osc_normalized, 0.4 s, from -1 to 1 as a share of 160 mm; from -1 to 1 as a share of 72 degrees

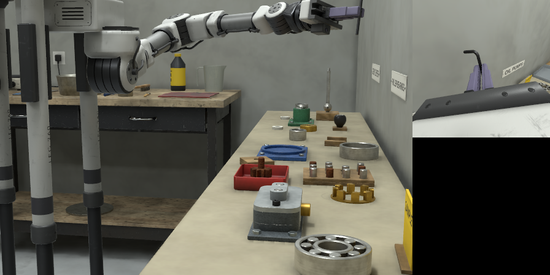R 817 14 1236, 80 -60 3, -59 -78 21, 5. Base. Camera 738 -1409 1167, -18 97 -16, 98 18 0

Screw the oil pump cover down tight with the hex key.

[-0.111, -0.786, -0.090, -0.406, 0.298, 0.075, 1.00, 0.000, 0.000, 0.000]
